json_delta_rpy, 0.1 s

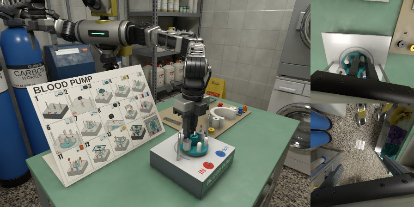R 295 -172 314, 0 0 -100, 0 100 0, 110. L 477 531 106, 1 0 -100, -80 60 -1, 18. Base. Camera 1026 580 440, -88 -26 -40, -29 96 1

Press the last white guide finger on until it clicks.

{"left": {"position": {"x": 0.0, "y": 0.2, "z": 3.0}, "grip": 0.24}}
